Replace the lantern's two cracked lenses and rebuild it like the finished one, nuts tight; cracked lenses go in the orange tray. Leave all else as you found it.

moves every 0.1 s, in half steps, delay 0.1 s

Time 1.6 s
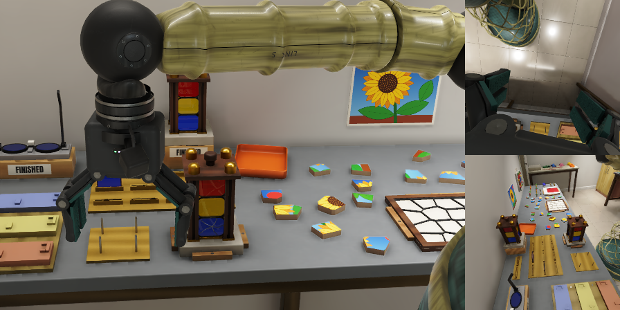C523 R473598420500600500400500502112e585551462

hold
B504500502
B515500508
B528500516
B541501524
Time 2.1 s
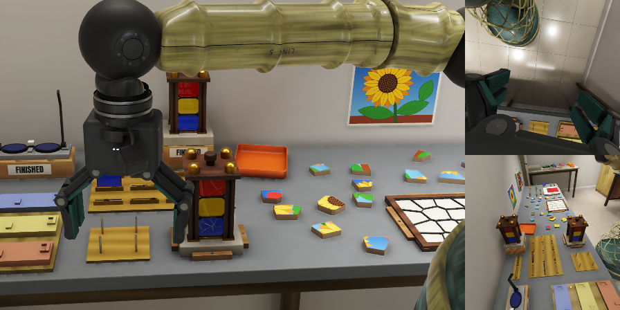C523 R472598422500600501400500500112e584551465

R499502502 B551501530
B557502532
R499500502 B559502533
B559502531
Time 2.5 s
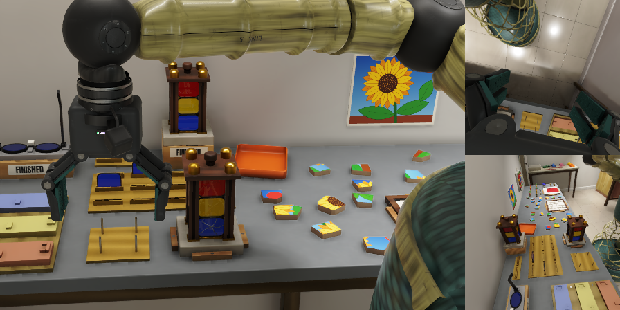C523 R464598434500600500400500491112e573551486

B554501528
B545501524
B533501519
R501500498 B519500511
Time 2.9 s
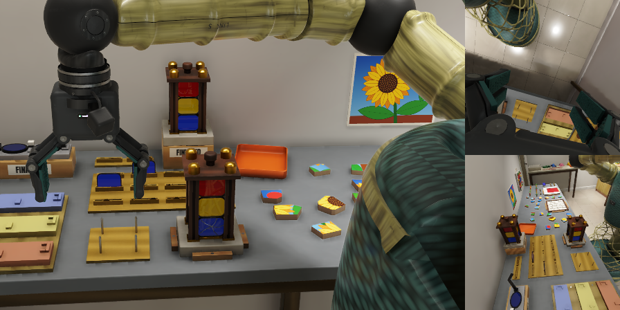C523 R456598447500600500401500483112e559551508

hold
hold
hold
hold
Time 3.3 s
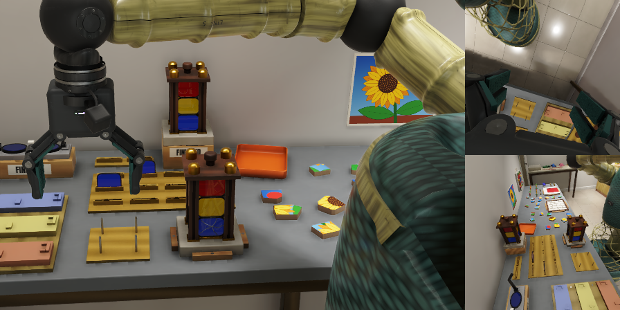C523 R455598448500600500402500482112e556551512

R500500500
R501498498
hold
hold
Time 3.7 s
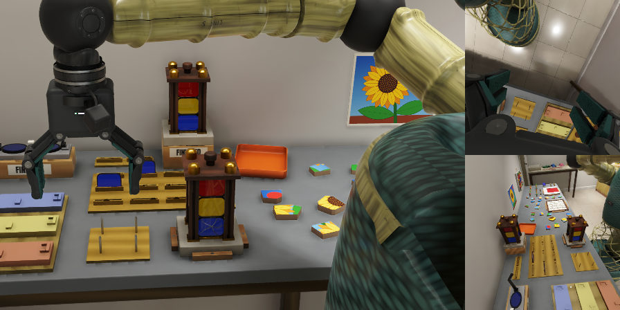C523 R455598448500600500402500482112e556551512

R505482512500512500460
R510466525500528500460
R518464540500556500460
R521474548500584500460
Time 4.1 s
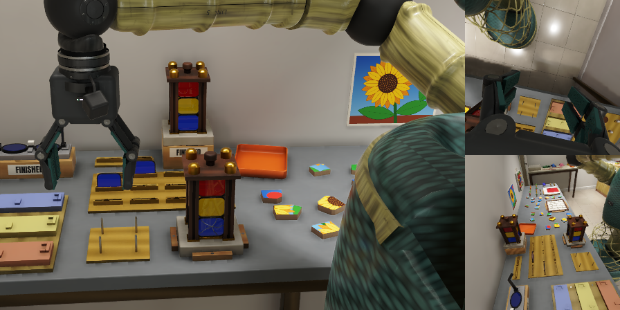C523 R456594452500600500400500497075e558548512

R520482550500600500460
R520488546500602500469
R520490546500604500500
R520490546500604500500
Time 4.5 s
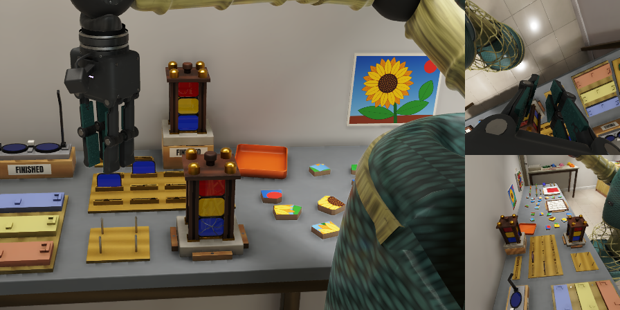C523 R461590462500600500424500565026e568538513

R520492546500604500500
R519494547500604500500
R518496545500604500500
R518494545500606500500
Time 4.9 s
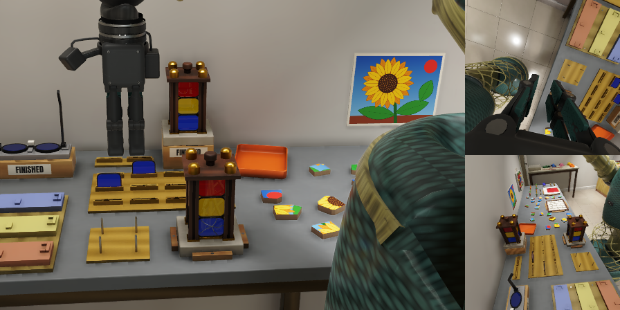C523 R465589472500600500493500600026e578527511

R520494546501604498500
R519496547501604498500
R517498546500604500500
R520496546500602500500
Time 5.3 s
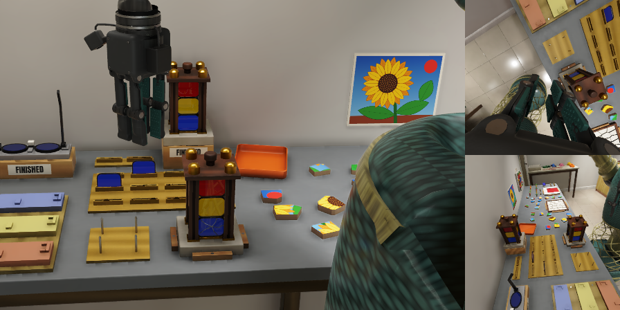C523 R469588482500600500566500575026e585516505

R522496546500604500500
R520498546502604501500
R517498546503604499500
R518498545501604498500
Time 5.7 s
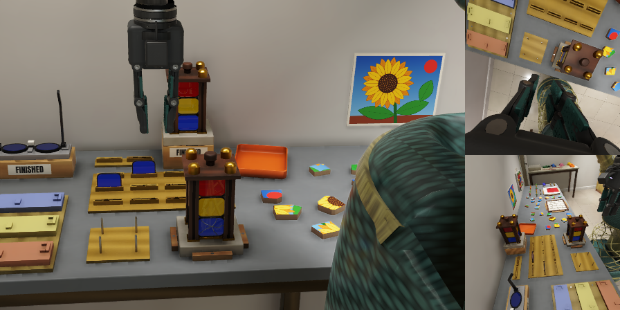C523 R474588492500600500600500506026e591506497

R520500546500604500500e504456446
R519500547500604500500
R520500546503604499500
R520502546503604499500
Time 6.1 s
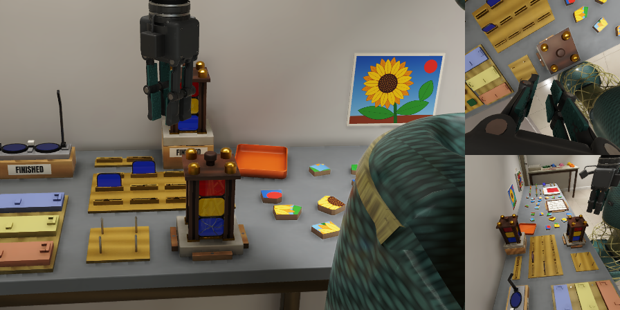C523 R478588502500600499575500433026e592497486

R519504547500602500500
R520506550500600500500
R522514551501588498500e495496491
R521520548501570498500e513514533
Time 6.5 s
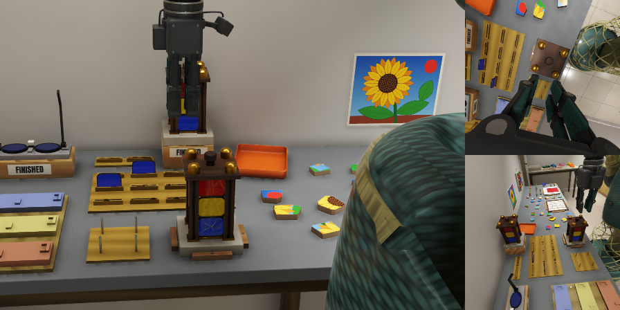C523 R482589512500600500508500400026e589491475

R515528537500540500500e512518535
R509532518502516501500
R500518500
R499504497
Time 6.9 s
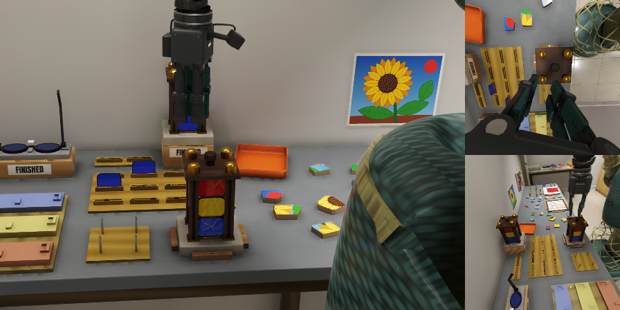C523 R485595519500600500482500402026e590494481

R502500501500500500500
hold
R498504499
R498526499
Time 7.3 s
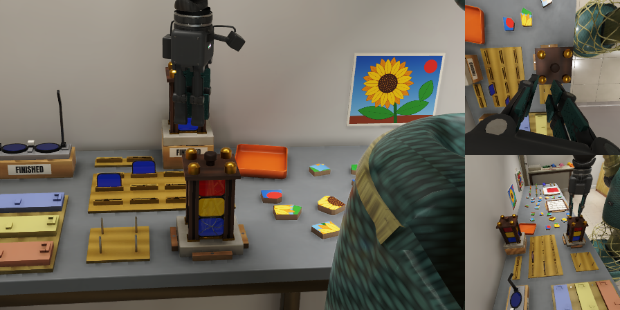C523 R485595519500600500482500402026e590494480

R500552500
R499560502e477512506
R500554500e477510502
R501544498e483508503
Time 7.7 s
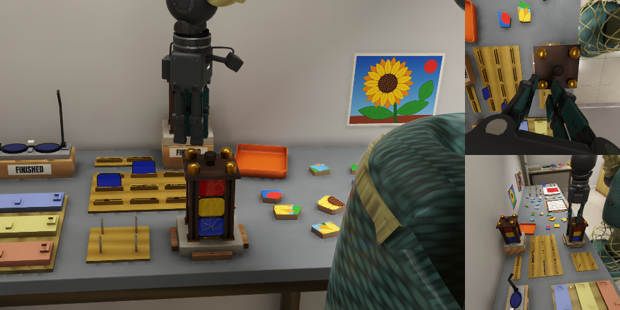C523 R485605519500600500482500402026e587496482

R502534501e487508505
R500518500
hold
hold
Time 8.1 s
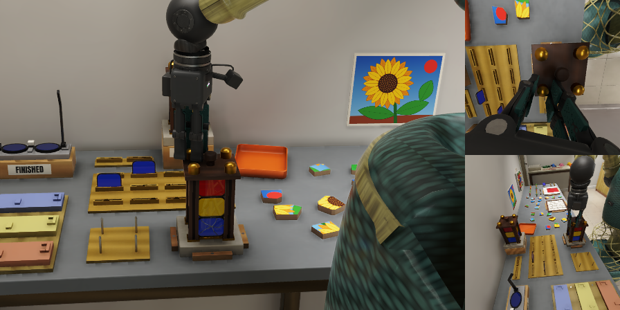C523 R485612519500600500482500402026e584497483

R502500501500500500483
hold
R500500500
hold
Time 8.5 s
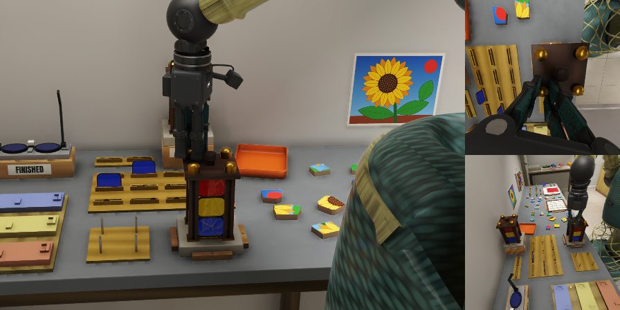C523 R485612519500600500482500402017e584497483

R501498498500492500500
R501498498500456500500
R501498498500416500500
R500500500498398499500
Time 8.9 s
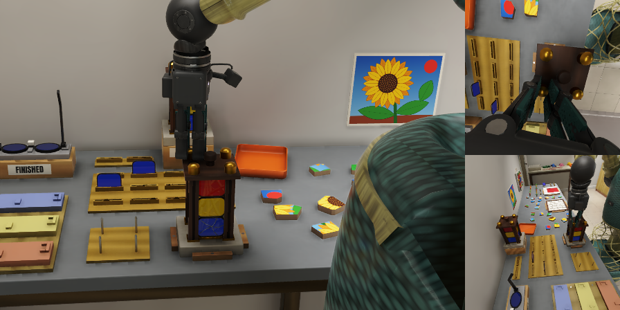C523 R485612519500600500504500400017e586498485

R500500500498394499500
R501500498500394500500
R499500497499394502500
R499500497497394501500
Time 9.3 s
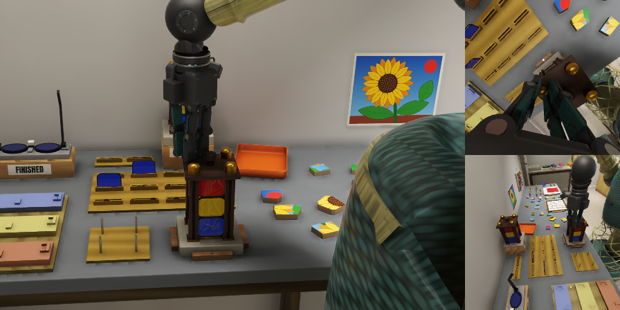C523 R485611519500600501574500433017e594507500

R501500498498396499500e523550554
R499500497498396499500
R499500497497396501500
R499500497497394501500
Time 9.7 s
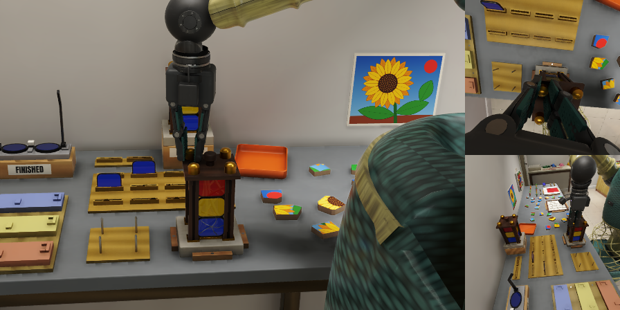C523 R485611519500600501600500505017e599518512

R499500497499394502500
R499500497499396502500
R499500497498394499500
R499500497498394499500
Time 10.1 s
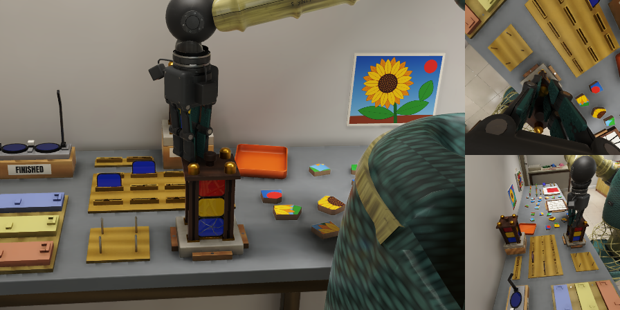C523 R485611519500600501566499575017e602530521

R499500497497396501500
R499500497497396501500
R499500497499394502500
R499500497499394502500
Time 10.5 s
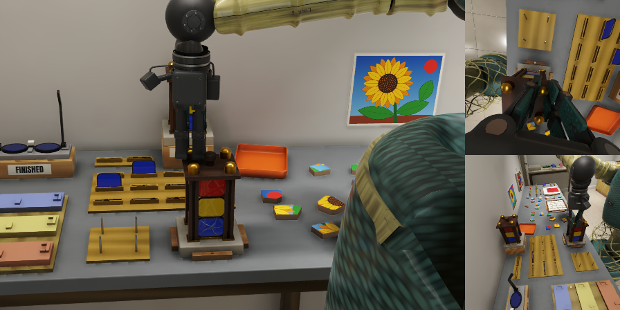C523 R485611519500600500494500600017e604540527

R499500497498394499500
R499500497498396499500
R499500497500396500500
R499500497499394502500
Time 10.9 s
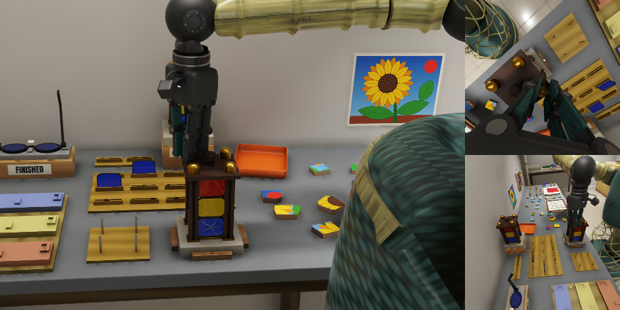C523 R485611519500600500424500566017e604550532

R497500496497394501500
R497500496498396499500
R498500495500394500500
R500500496500394500500
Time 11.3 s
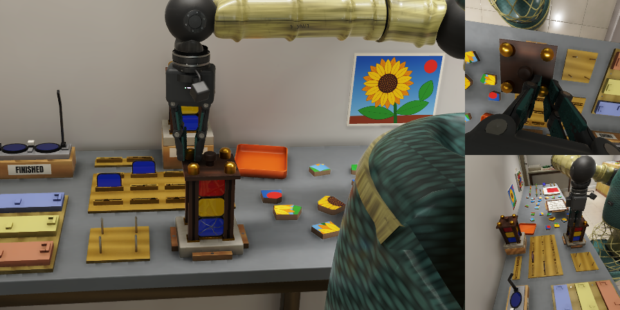C523 R485611519500600500400500492017e604558535

R499500497499396502500
R497500496497394501500
R497500496500394500500
R498500495500394500500
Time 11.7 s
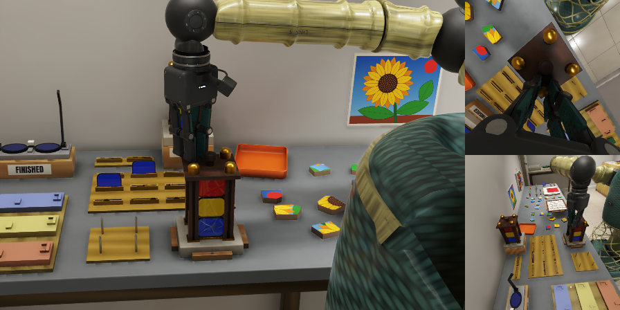C523 R485611519500600500436500423017e603565537

R497500496500402500500e496532507
R497500496499440502500
R497500496499478502510
R497500496500496500508
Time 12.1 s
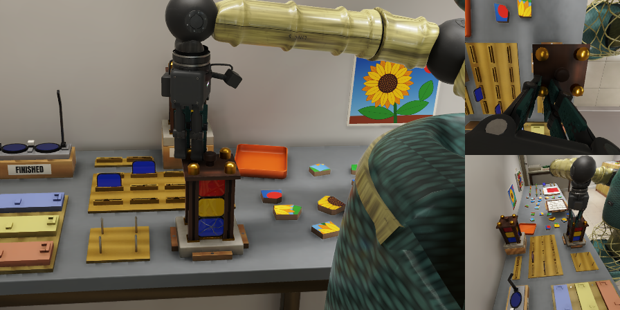C523 R485611519500600500487500401017e602570538

hold
hold
hold
R501500498
hold
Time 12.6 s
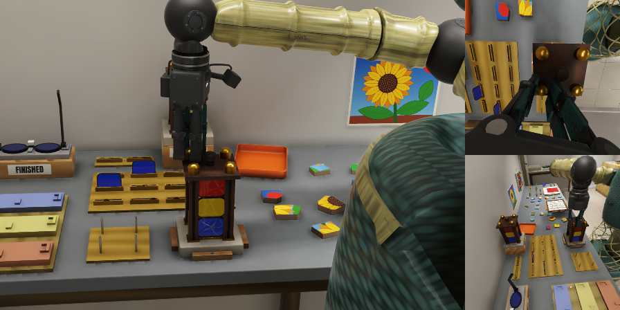C523 R485611519500600500487500401025e602570538

hold
hold
R501480503500516500500
R500462504500536500500
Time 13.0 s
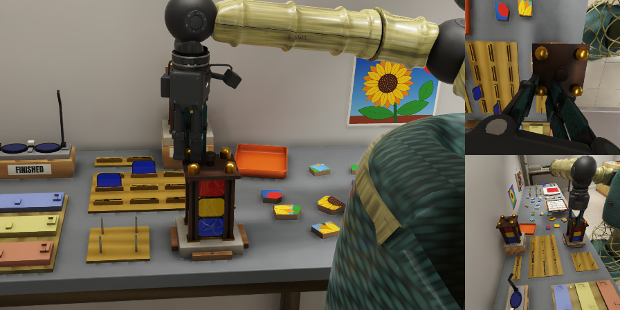C523 R485611519500600500486500401025e602570538

R501470503500564500500
R500490500500588500500
R500500500500600500500
R500498500500602500500
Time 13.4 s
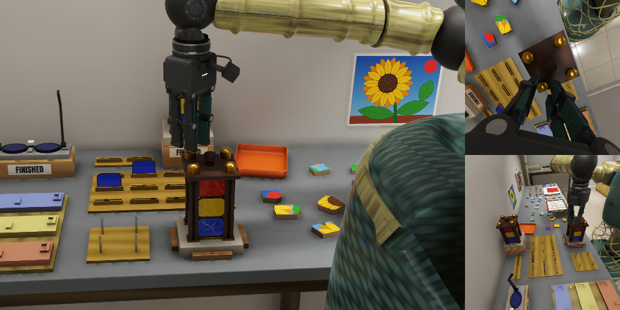C523 R485607519500600500437500422025e603564537

R500498500500604500500
R500500500500606500500e504476493
R502500501500606500500
R502500501500606500500
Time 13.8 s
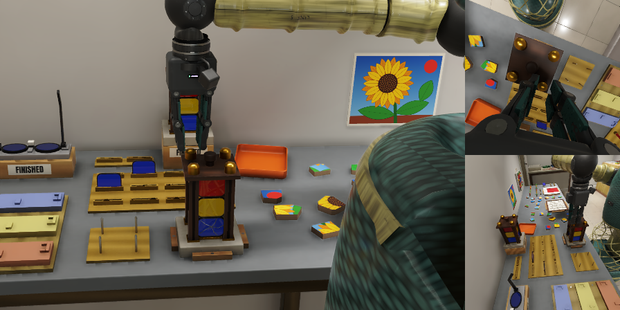C523 R485607519500600500400500490025e604557535

R500498500500606500500
R498498499500608500500
R500500500500608500500
R502500501500606500500
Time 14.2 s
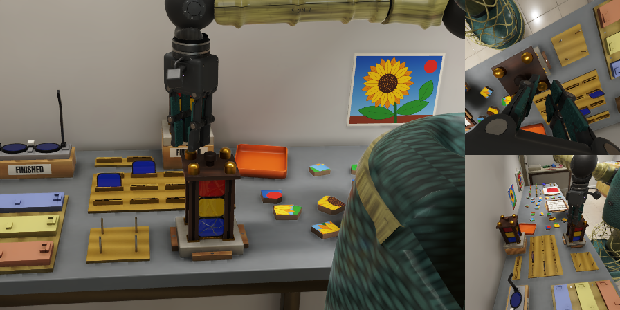C523 R485606519500600500424500565025e604549531

R500498500499606502500
R500498500500608500500
R500500500500608500500
R500500500500608500500
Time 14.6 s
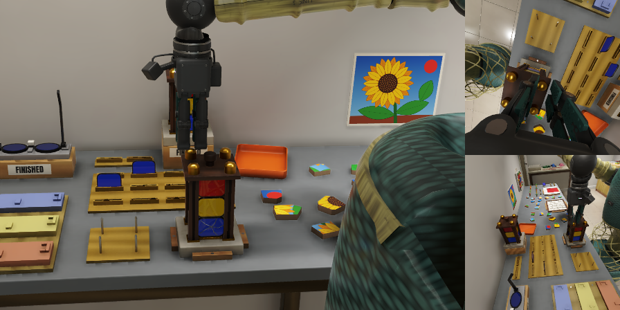C523 R485606520500600500494500600025e604539527

R500500500500608500500
R500498500500606500500
R500498500500606500500
R500498500500606500500
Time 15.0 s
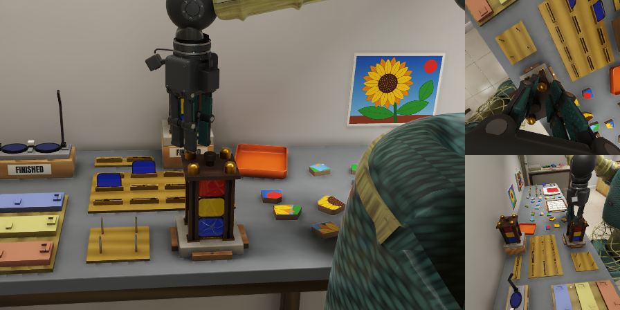C523 R485606519500600500568500574025e603528520

R500500500501608498500
R500500500501608498500
R500498500500606500500
R502498501500606500500
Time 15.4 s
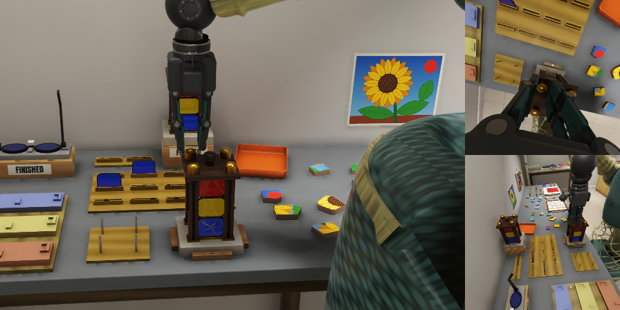C523 R485606519500600500600500501025e600517511

R502500501500606500500
R500498500502606501500
R500498500501606498500
R500498500500608500500
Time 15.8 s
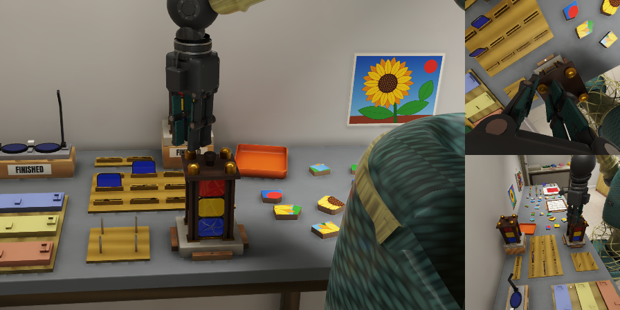C523 R485606519500600500571500429025e596507500

R500500500500608500500e461454425
R502500501500604500500
R500510500501584498500
R500526500501556498500
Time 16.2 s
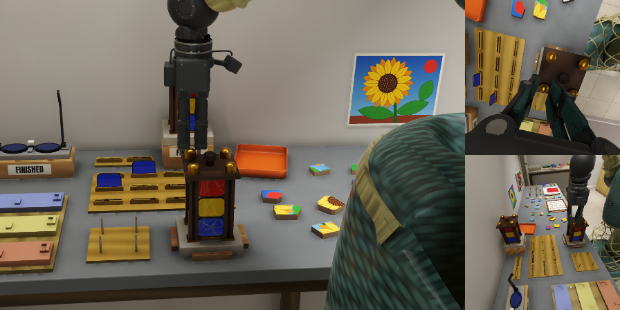C523 R485607519500600500500500400025e588497485

R500528500500528500500
R500516500
R504512502
hold
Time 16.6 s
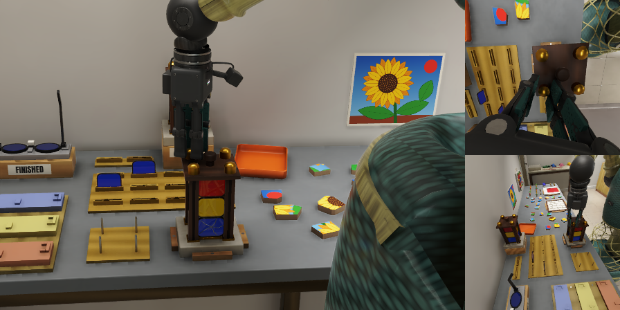C523 R485611519500600500481500402025e583496480

hold
hold
R499500497
R498500495500498500483
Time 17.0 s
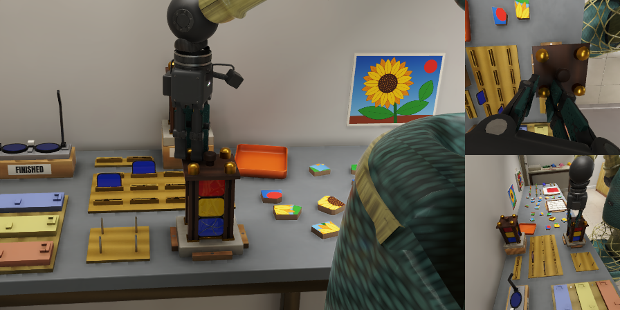C523 R485612519500600500481500402025e583496481

R498500495
hold
hold
R501500498501492498500
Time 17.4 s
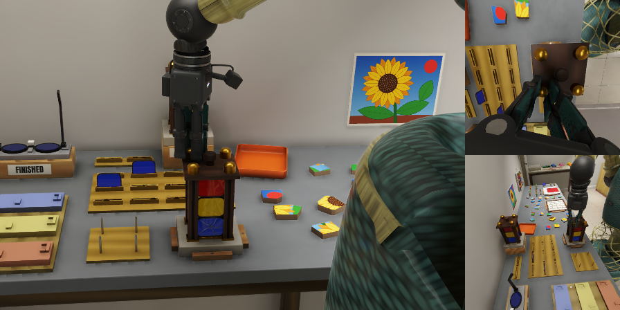C523 R485612519500600500482500402017e583496480

R501500498500456500500
R501500498500416500500
R500500500500398500500
R501500498498394499500
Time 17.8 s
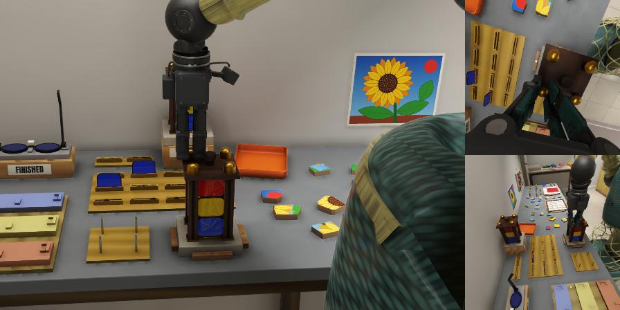C523 R485612519500600501523501403017e586499486

R499500497497394501500
R501500498497394501500
R501500498497392501500
R499500497498392499500e527550558
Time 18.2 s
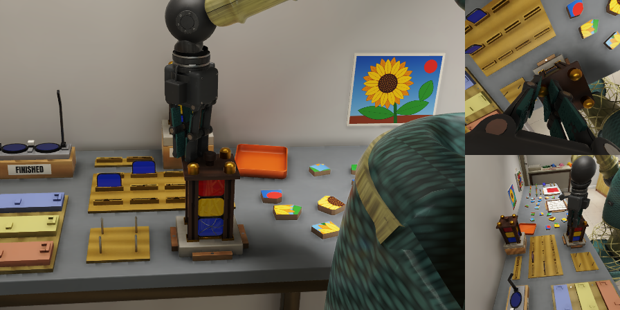C523 R485612519500600501585500448017e594508501

R501500498500394500500
R501500498497394501500
R501502498497394501500
R501502498497394501500
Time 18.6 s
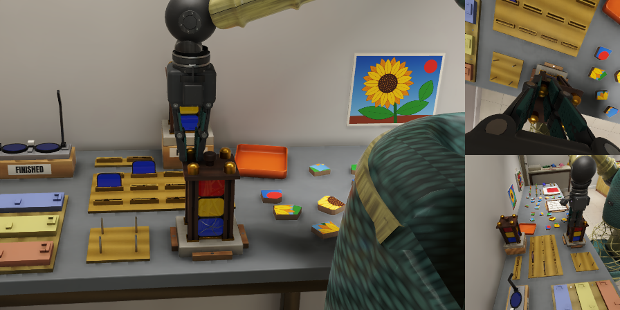C523 R485611519500600500597500524017e599519513

R499500497500394500500
R499500497500394500500
R501502498497394501500
R501502498497392501500
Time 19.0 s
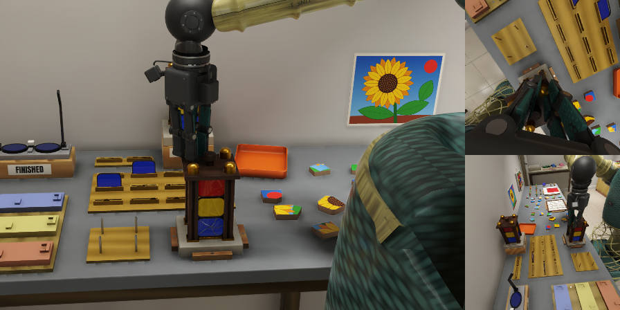C523 R485611519500600501551499586017e602530522

R501502498498394499500
R499502497498396499500
R499502497497394501500
R499500497497392501500
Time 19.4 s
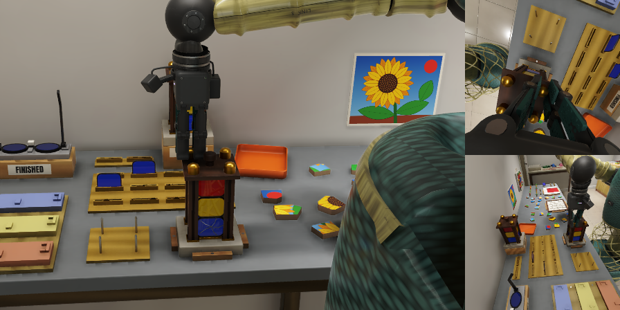C523 R485611519500600501475500597017e604541528

R499500497500394500500
R499500497500396500500
R498500499497396501500
R500502500497394501500
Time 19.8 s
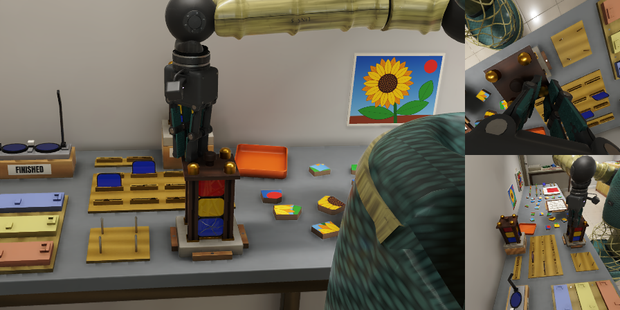C523 R485611519500600501413500550017e604550532

R500500500500394500500
R498500499500394500500
R498500499500394500500
R498500499499394502500
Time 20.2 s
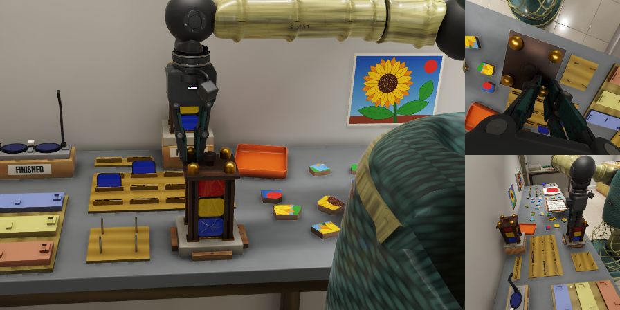C523 R485611519500600500404500473017e604558535

R500500500499394502500
R500500500499394502500
R500500500500396500500
R500500500500402500500
